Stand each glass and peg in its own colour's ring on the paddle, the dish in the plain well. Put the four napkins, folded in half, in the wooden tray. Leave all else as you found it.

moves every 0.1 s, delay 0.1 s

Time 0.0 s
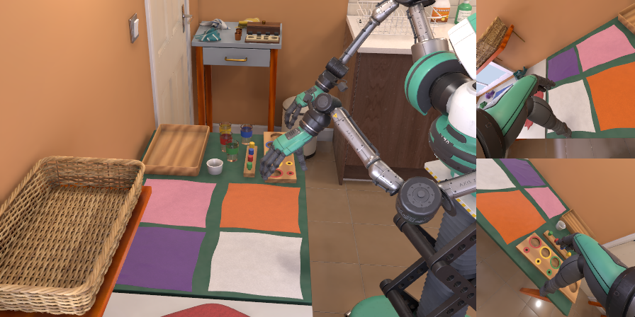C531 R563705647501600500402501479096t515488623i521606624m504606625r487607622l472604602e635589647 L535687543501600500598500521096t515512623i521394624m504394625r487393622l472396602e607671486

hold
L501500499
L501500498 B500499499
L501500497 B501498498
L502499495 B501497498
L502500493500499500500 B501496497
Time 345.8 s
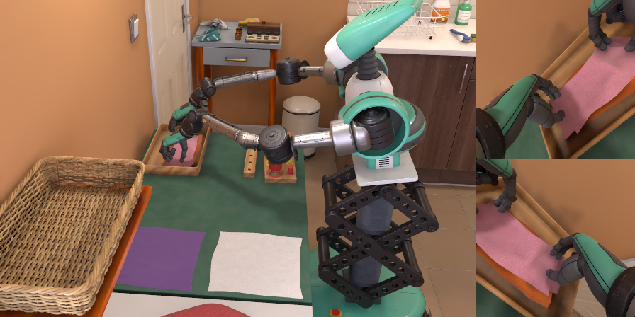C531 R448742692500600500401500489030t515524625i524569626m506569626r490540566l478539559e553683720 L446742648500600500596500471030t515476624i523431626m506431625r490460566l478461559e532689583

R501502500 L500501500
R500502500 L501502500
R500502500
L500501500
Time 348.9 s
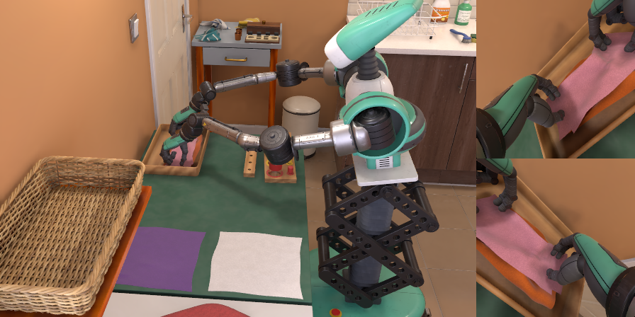C531 R449746692500600500401500489030t515525625i523569625m507569625r490540566l478539559e553685719 L446745647500600500596500471027t515474624i523431625m506431625r490460566l479461559e533690584

R500501504 L500500499i500504499r500500497
R501501505 L500501498t500498500r500500497l501499498
R501501506t500500499 L499501497t499502501i500501500r500500497l500499498
R501501506 Lt499504501m500500501l500500498
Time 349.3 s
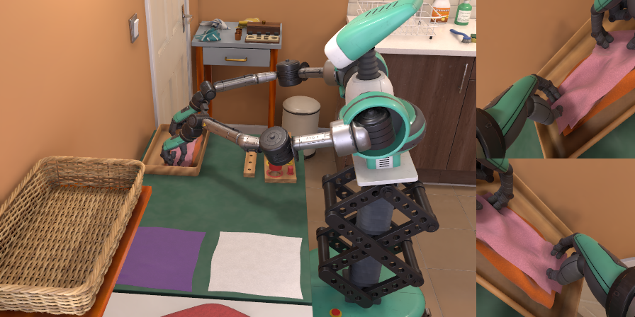C531 R449746694500600500401500489030t515525625i523570625m507570625r490540566l478539559e553685719 L446745647500600500596500471015t516465622i523435624m506436624r490460562l479460555e533691583

R500501506i501500500 L500500498r500499499l500500499
R500501505t500499500 L500501498
R501502505 L500502497t500502501r499499501l500500502
R501501505t500499501m499500500 Lt500502501r499499502
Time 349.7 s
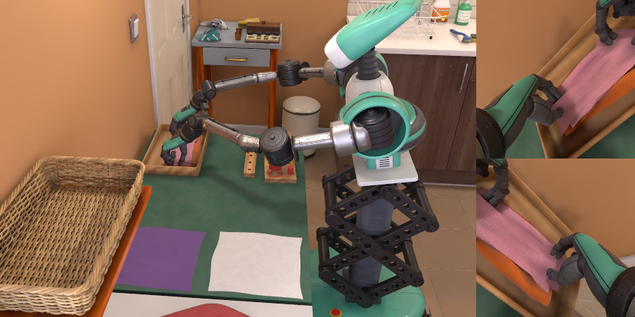C531 R449746696500600500401500489030t515525624i524570625m507570625r490540566l478539559e554685720 L446745646500600500596500471018t516468623i524435625m506436625r491460560l479460554e533691583

R501501504 L500501498i500499501r500500502l500500502
R500502503i499500500 Lr500500502l500500502
Rt499499500
Li500501500r500500501
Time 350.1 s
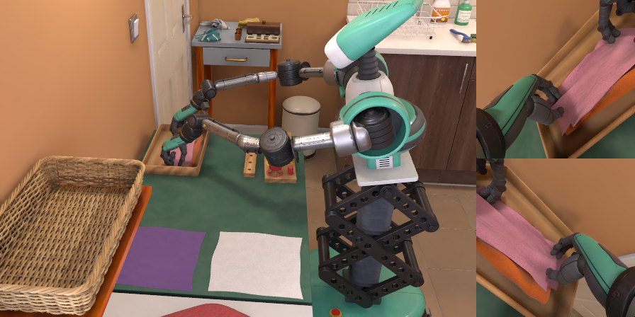C531 R449746697500600499401500489030t517525624i524570625m506569625r490540566l478539559e554685720 L446745646500600500596500471018t516469624i524434626m506436625r490459563l478460557e533691582

Rt498499500i499499499 L499502499r500500501l501501501
Rt497499500
R500501500i500499500 Lr500500501
Rt497498501m501500501
Ri501500501
hold
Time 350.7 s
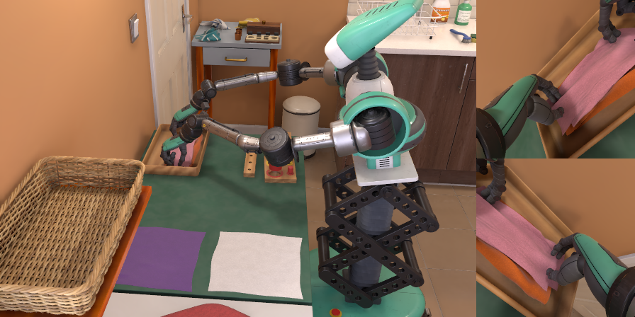C531 R449746697500600500401500489029t515525625i523569625m506569625r490540566l478539559e554685720 L446745646500600500596500471018t516469624i524435625m506436625r490460565l479461558e533691582

hold
Rt497499500
Rt497493500i500506500m500506500 Lt499503501i500499500m500499501
Rt497491499m500507500 Lt499507501i500495500m500494501r500500501l500500501
Rt498491499m500507500 Lt499511501i500492500m500491501
Rt499493499m500505500 Lt498511500i500492500m500490500r500500501l500500501
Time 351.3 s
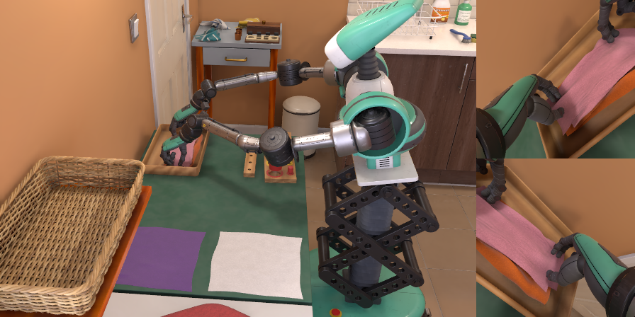C531 R449746697500600500401500489038t514520624i524573626m507573625r490540566l478539559e554685720 L446745646500600500596500471023t517471624i524433625m506434625r490460565l479461559e533691582

L500502499t498510500i500494500m500492500
Rm499503500 Lt498509500i500497500m500494500
Rt501501500i500499500m500501500 Lt498507500m500495500
Rt502508500i499496500m500497500r500500499l501500499 Lt499506500
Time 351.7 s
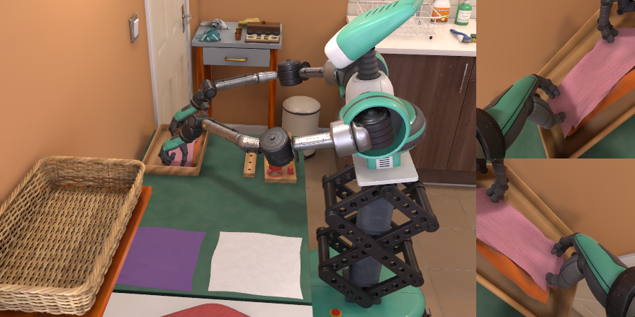C531 R449746697500600500401500489044t513516624i524574626m506576625r490540566l478539559e554685720 L446745646500600500596500471040t515481624i524426625m506425625r490460566l479461559e533691582

Rt502514499i499493499m500493499r500500497l501500497 Lt499504500m500497501
Rt502517497i499492498m500492498 Lm500497501
Rt501511498m500494499r500500497 Lt501494500i500502500m500501500
R500501500t500503500i500497500r500500497l501500498 Lt501486498i500506499m500505499r500500497l500499498
